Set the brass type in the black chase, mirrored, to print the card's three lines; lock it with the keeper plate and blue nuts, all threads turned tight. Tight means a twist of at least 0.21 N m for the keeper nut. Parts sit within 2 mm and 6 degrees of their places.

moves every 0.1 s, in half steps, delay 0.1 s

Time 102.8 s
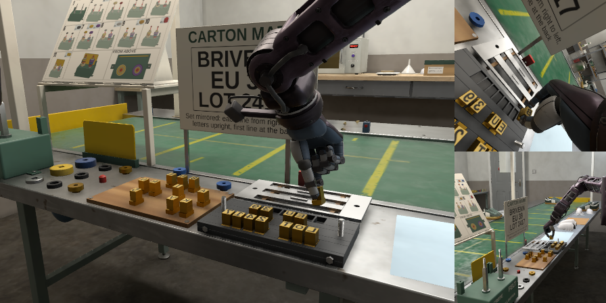C514 R532547377517595476551513585005t513525604i513550606m505537555r492535549l482534545e544467318

hold
hold
R498516500500502496500
R498530502500502494500
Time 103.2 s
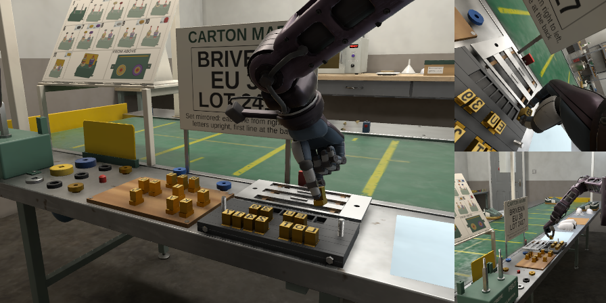C514 R532547377518595475551513585005t513525604i513550606m505537555r492535549l482534545e544467319

R496530502
R498520502
R498510504
R496504504504500502500
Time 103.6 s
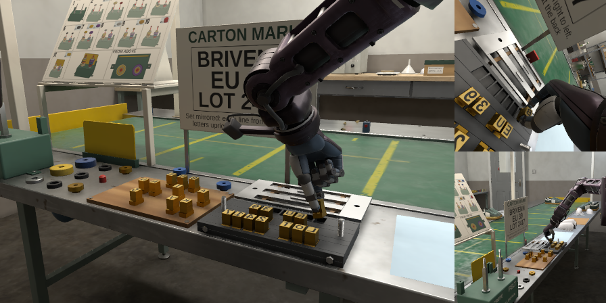C514 R532553378520595475552512585005t513525604i513550606m505537555r492535549l482534545e543470322

R498502500514500510500
R502504492526500519500
R506508486531500521500e511548400
R506510486531500521500e506546404
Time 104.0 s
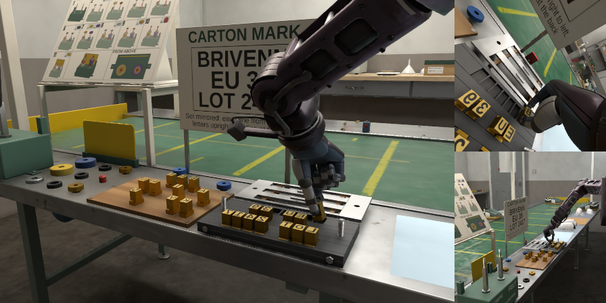C514 R532553378513598483552508585005t513525604i513549606m505537555r492535549l482534545e544472316

R506506490522500513500
R500500498510500506500
hold
hold
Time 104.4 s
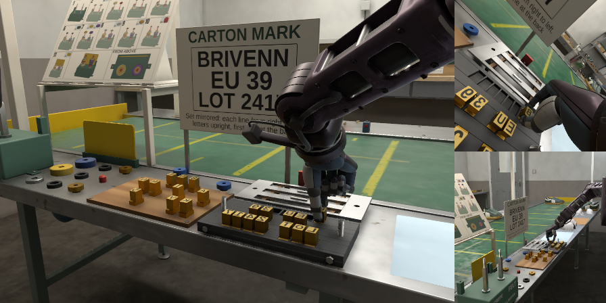C514 R533555377503600498551500586005t513525604i513550606m505537555r492535549l482534545e545478304

hold
Rt500504499i501496499
R498498500t500499500i500499500
R498496500t500498500i500502500
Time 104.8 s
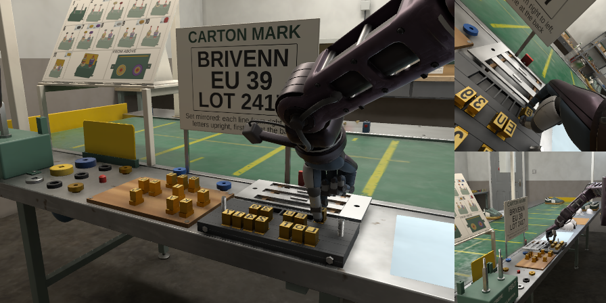C514 R533555376503600498551500586006t513525604i513550606m505537555r492535549l482534545e545478304

R498494500t500496500i499504500
R498486500t500491500i499512499m500500502r500500502l500500501
R496476500t500492500i499510499m500498503r500499502l500500502
R498468500t500497500i500507499m500498504r500498503l500500503
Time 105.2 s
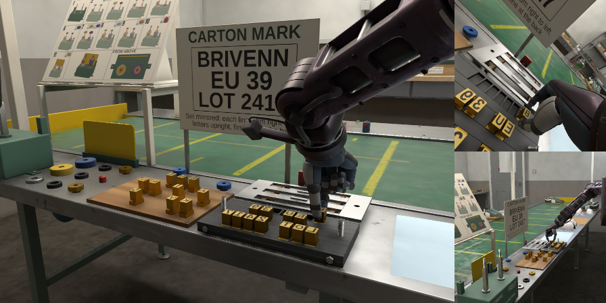C514 R533553376503600498551500586015t512519604i512557606m505537556r492534550l482534545e545477303

R496468502t500501500i500501500m500499503r500499503
R476476511m500501504r500500502
R451486525m500501504r500500502l500500501
R427496536m500501503l500500501
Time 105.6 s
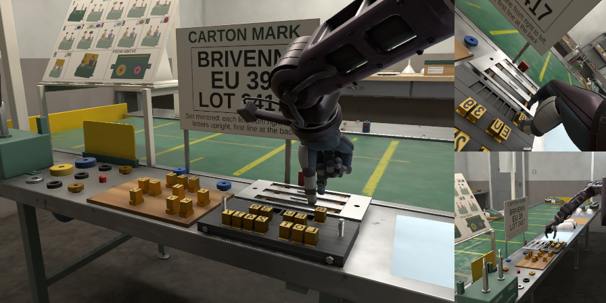C514 R529547379503600498551500586018t513518604i512561605m505536561r492533553l482534548e545475305

R413500544r500500502
R405500548l501499502e485512598
R405500550500500502500r500501501e477506603
R405498550l500499501e469508603
